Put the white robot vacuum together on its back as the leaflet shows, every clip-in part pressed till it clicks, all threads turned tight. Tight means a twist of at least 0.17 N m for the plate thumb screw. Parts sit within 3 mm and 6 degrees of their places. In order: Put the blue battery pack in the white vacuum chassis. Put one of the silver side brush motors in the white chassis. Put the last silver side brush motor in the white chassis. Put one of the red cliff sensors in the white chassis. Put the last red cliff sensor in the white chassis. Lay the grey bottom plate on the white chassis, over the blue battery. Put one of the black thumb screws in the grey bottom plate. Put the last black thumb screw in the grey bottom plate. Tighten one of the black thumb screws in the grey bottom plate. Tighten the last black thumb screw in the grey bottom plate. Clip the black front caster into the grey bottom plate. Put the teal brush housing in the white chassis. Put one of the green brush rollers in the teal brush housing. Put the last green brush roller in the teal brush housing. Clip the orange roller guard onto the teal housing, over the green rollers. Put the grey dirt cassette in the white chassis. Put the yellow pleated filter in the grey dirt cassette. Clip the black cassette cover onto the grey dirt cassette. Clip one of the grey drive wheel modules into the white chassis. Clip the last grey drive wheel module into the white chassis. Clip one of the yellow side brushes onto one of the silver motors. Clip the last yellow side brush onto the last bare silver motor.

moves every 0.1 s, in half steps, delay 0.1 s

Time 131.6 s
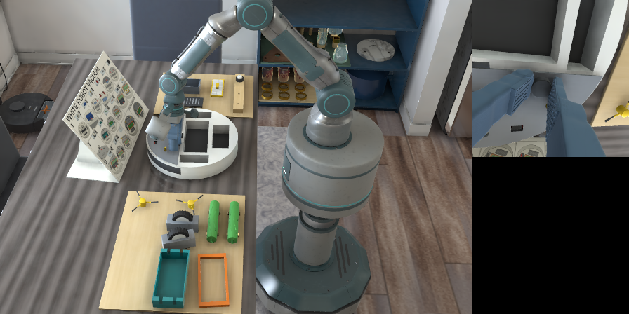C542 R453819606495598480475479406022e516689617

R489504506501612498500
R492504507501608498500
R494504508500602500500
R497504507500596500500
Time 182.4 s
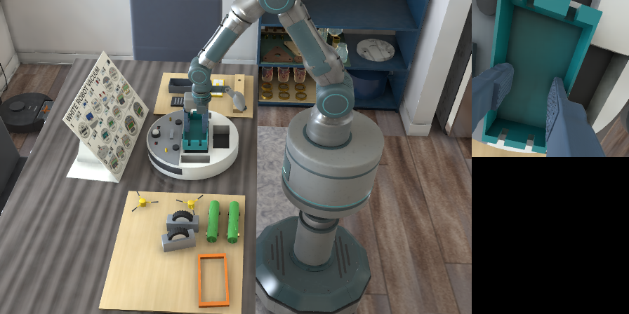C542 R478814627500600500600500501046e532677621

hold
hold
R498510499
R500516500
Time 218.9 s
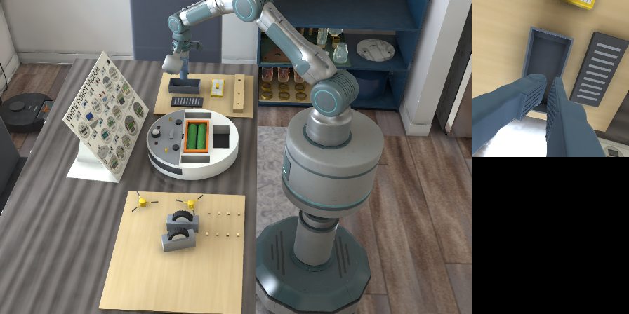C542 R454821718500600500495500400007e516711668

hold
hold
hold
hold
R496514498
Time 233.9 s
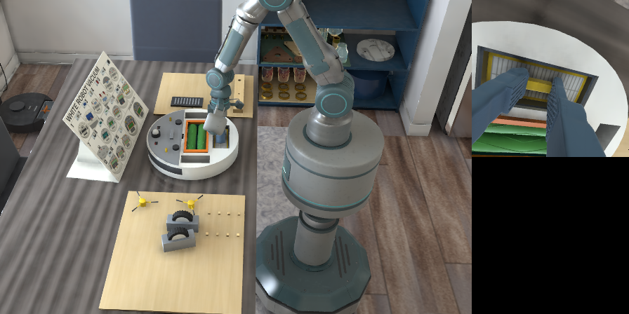C542 R495825623500599484502484401028e531678626

hold
hold
R496502498500500500510
hold
hold
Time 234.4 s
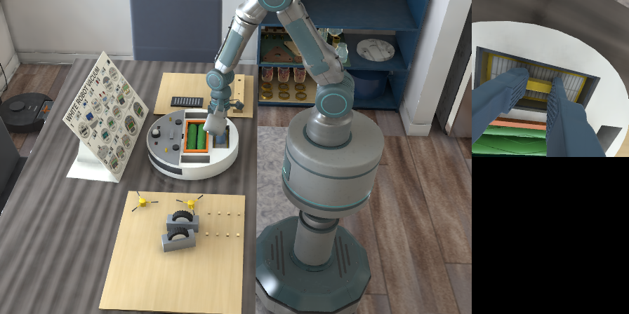C542 R494825623500599484502484401028e531678626

R496500498500500500507
R498500499
hold
hold
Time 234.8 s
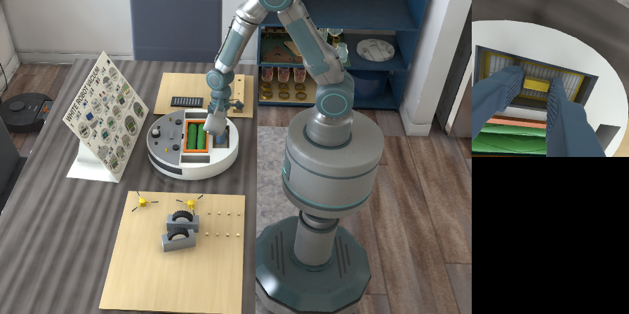C542 R495824623500599484502484401035e532677625

R496502498
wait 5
R497486501
R497470501
R496454505
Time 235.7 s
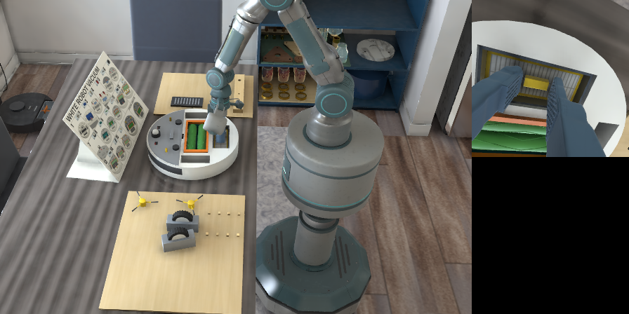C542 R494821623500599484502484401035e534676625

R489450515500500500534
R473458540
R457474568
R443494595501502498500
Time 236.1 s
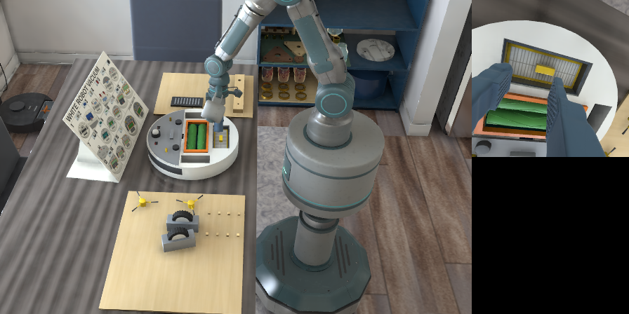C542 R490812630500599484502484401069e539673627

R436506609
R434514615503502499500
R434518615
R435522613
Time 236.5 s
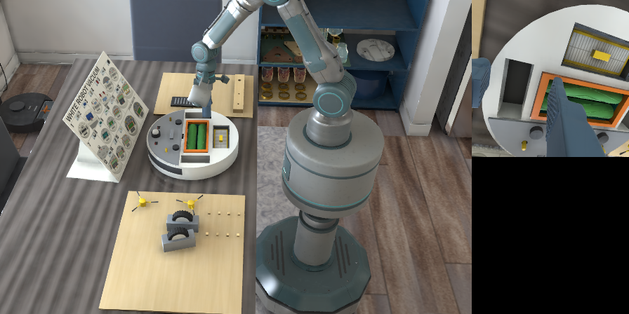C542 R478814653500599484500484401069e531681639

R433524612504502502500
R433526612
R434530609504502502500
R440540602
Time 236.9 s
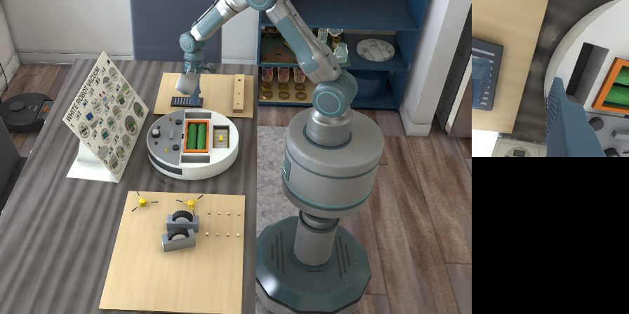C542 R466818675500599485499485401069e522692651

R446548588
R462550558502502501500
R478542529
R492524507
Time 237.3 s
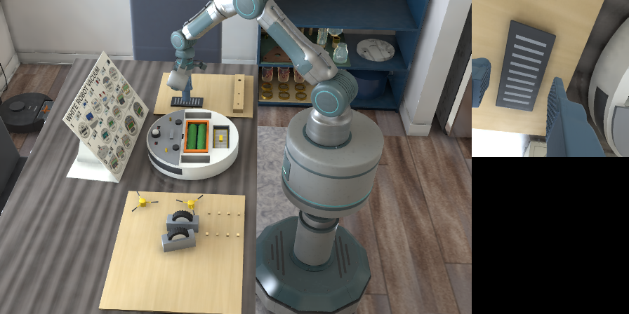C542 R459826688500599485498485401069e517703659

R496510500
hold
hold
hold
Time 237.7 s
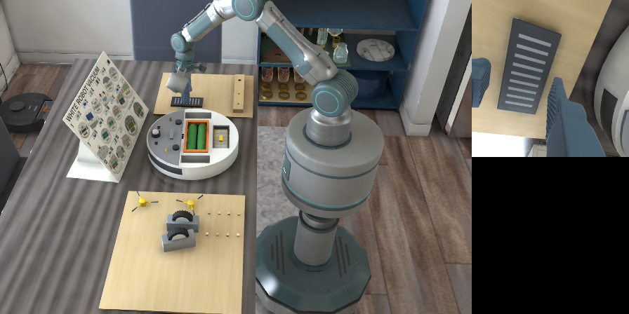C542 R458828689499599485498485401069e516705660

R496514498503502499500
R496526498
R497530497500502500500
R496522498500502500494
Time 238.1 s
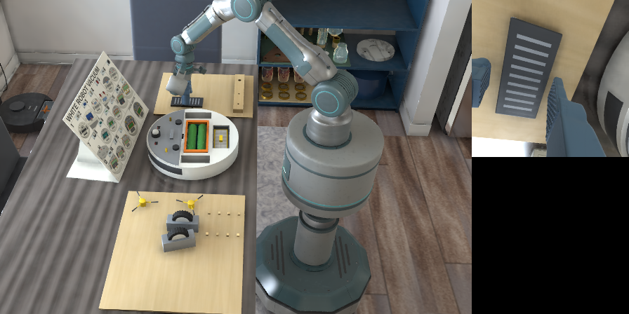C542 R458831688500599486497486401069e515706660

R497518501
R497518501
R497516503
R497510501
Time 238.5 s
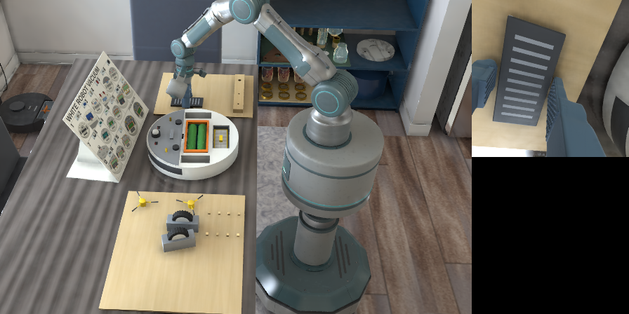C542 R458835689499599486496486401063e514708661

R497506501
R498506499
hold
R498506499498500499486
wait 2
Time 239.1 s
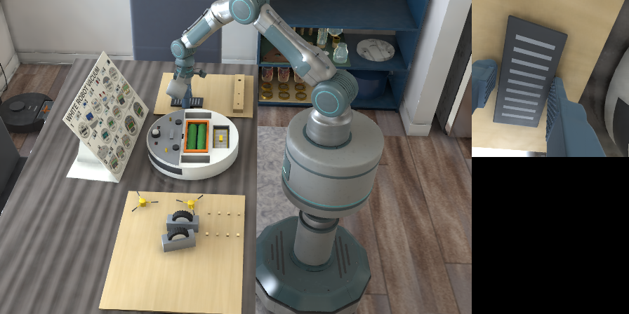C542 R458835689499599487496487401063e513708661

hold
hold
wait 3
R497494497
R497480497
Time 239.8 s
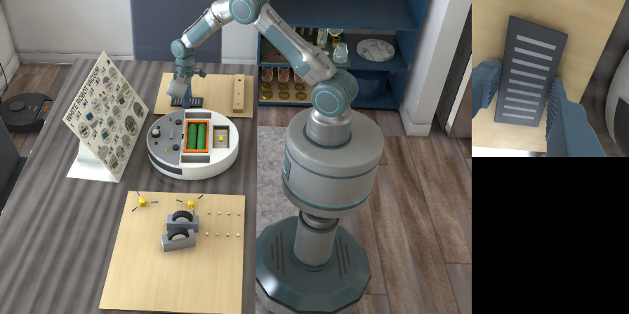C542 R458835689499599487496487401058e514708661

R498454499
R499438497
R504436486502508501500
R512446468500522500500
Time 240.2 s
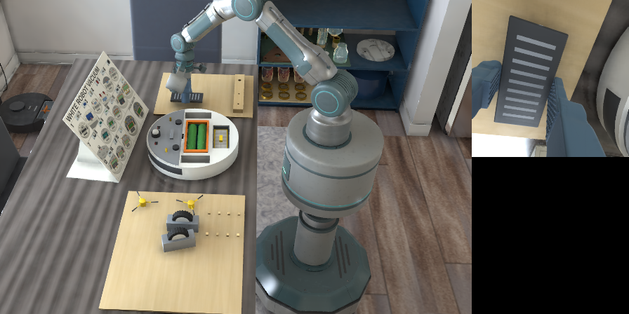C542 R458825689499599486496486401058e518701658

R527456437500544500500
R538466408500562500500
R548478388501574498500
R552486383498578499500
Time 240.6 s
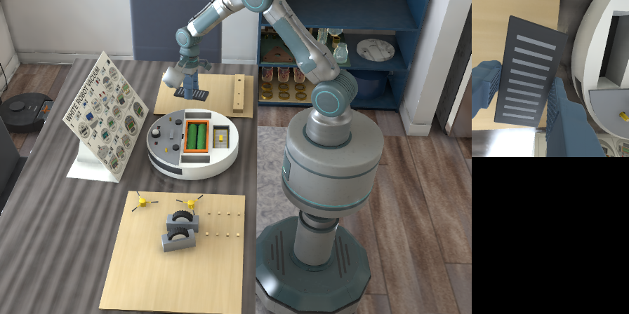C542 R463817678495599487470486406058e523691651

R554492384498582499500
R553494386498582499500
R554496384498582499500
R553500386498580499500
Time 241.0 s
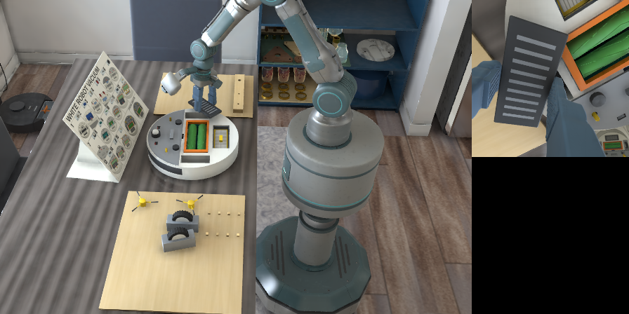C542 R475814652488599492419486443058e535677634

R551504389499578497500
R545510402499570497500
R531518428500550500500
R517522457498530499500
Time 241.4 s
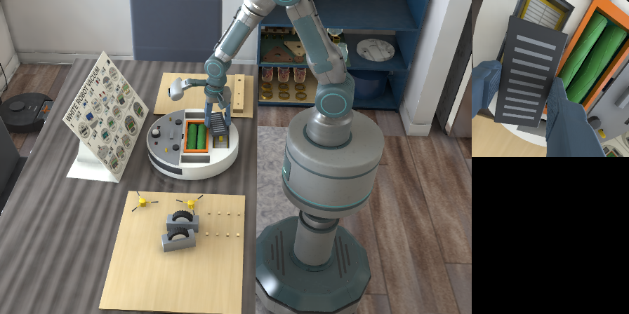C542 R485814633486599498402486485058e540672624

R504516482498514499500
hold
hold
hold
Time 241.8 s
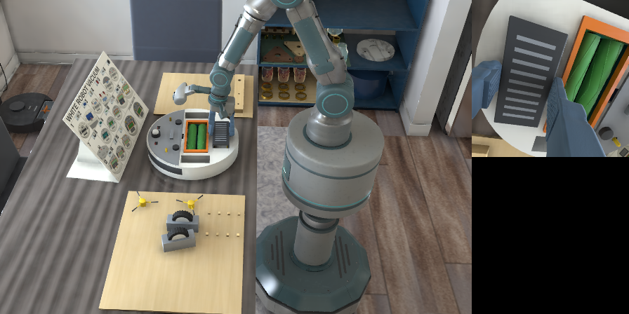C542 R487817627486599500401486499058e539673621

R497508501501500494500
R497516501501500489500
R497522501
R496522500
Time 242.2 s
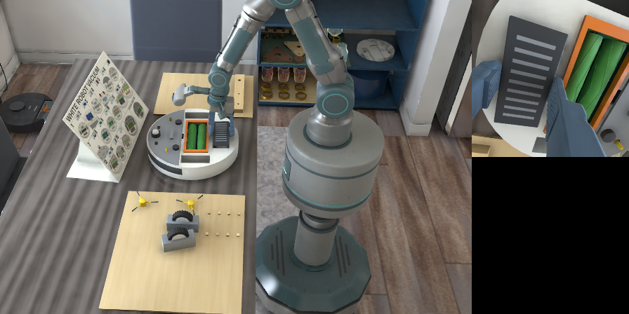C542 R487819627490600500400490499058e536674621

hold
R498506499
hold
R497504501
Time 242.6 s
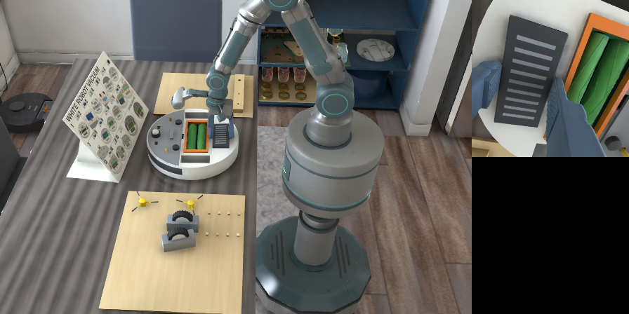C542 R487821627491600500400491499058e534675622

hold
R497504501500500500510
R498502499500500500507
hold
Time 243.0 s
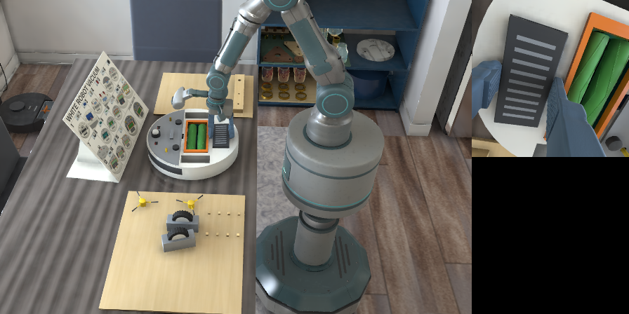C542 R487821627491600500400491499058e534675622

hold
hold
hold
hold
R496490498
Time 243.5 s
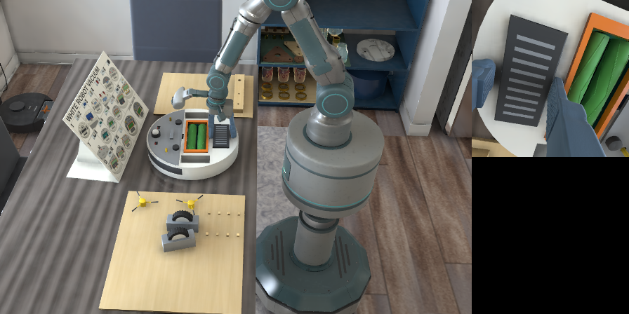C542 R487821627491600500400491499065e534675622

R498480499500500500481
R498480499
R500492500
R498500499501498498500
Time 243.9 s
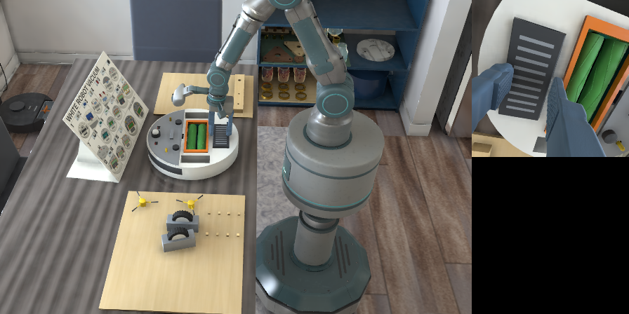C542 R488817627491600500400491499046e537673621

R501506498
R501512498
R498518499
R496522500
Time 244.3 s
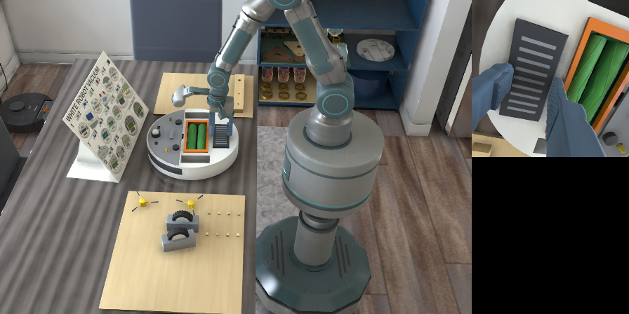C542 R488818627491600500400491498046e537674621

R498524499
R498524499
R498528499
R498528499
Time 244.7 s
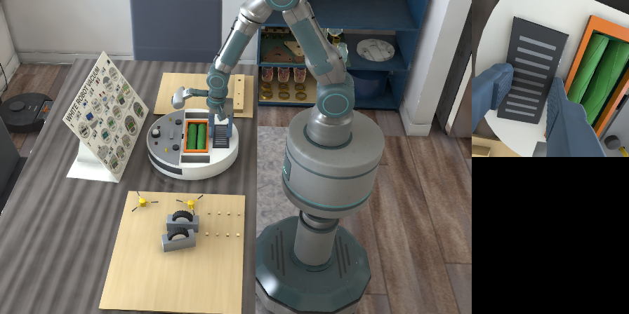C542 R488820627492600500400492498046e535675621

R500526500
R500514500
R500502500
R500500500
hold
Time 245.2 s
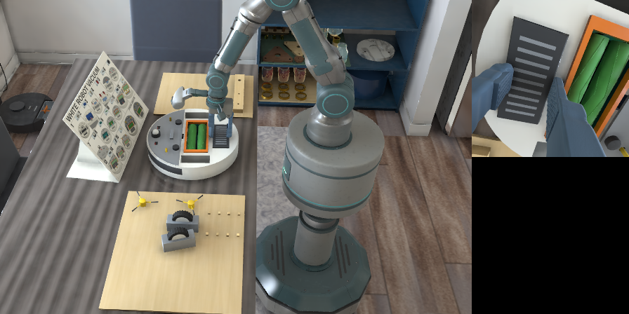C542 R488819627492600500400492498046e535675621

R498500499
hold
hold
R498490495
